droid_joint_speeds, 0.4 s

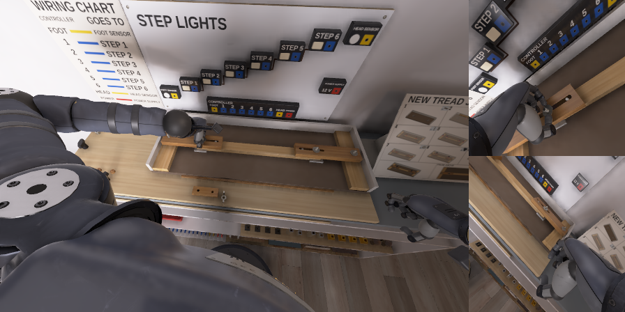R joints 63 90 -80 130 73 -40 9, 406 -301 992, 0 0 -100, 82 57 0, 22, tips 17 21 107, 17 72 108, 6 44 74, -10 40 66, -21 39 59. L joints 67 77 -93 129 30 -68 88, 443 330 944, 0 0 -100, -94 -34 0, 11, tips 17 -28 106, 18 -64 108, 6 -44 68, -10 -41 61, -21 -40 55. Torso joints 769. Base. Head 26 56. Camera 114 31 1468, 50 25 -83, 44 -90 0

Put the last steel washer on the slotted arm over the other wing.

[0.00, 0.00, 0.00, 0.00, 0.00, 0.00, 0.00, 0.77, 0.000, 0.000, 0.000, 0.000, 0.000, 0.000, 0.000, 0.000, 0.000, 0.000, 0.000, 0.000, 0.000, 0.000, 0.000, 0.00, 0.00, 0.00, 0.00, 0.00, 0.00, 0.00, 0.78, -0.001, 0.019, 0.002, -0.003, -0.019, 0.000, 0.000, 0.000, 0.009, 0.000, 0.000, 0.005, -0.003, 0.001, 0.005, 0.000, 0.000, 0.000, 0.000, 0.00, 0.00]
